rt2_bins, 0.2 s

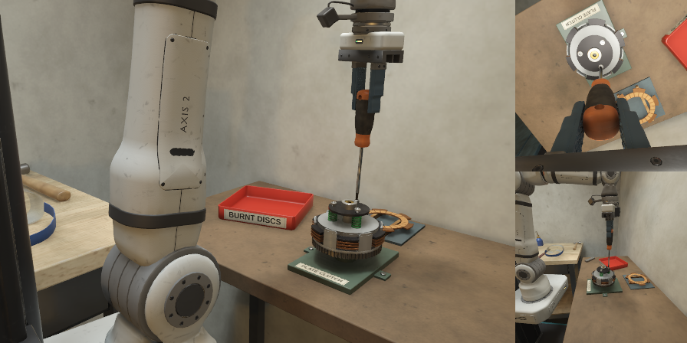R 481 35 297, 2 1 -100, 19 98 1, 31. Camera -158 -445 384, 61 75 -26, 78 -63 2

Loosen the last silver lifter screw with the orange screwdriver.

0 128 128 128 128 128 133 255
